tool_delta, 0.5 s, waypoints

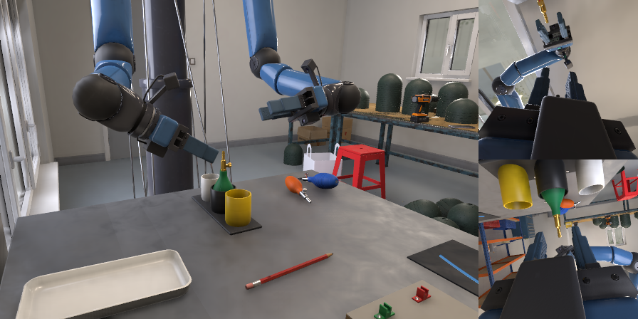R -67 165 653, 75 51 42, -49 1 87, 42. L 67 89 724, -87 9 -48, 39 -46 -80, 29. Base. Camera 304, 0 27 96, 100 -1 0

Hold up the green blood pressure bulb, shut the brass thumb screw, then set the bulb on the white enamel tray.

R500500509502499503500 L497501521498489487500 B500500500
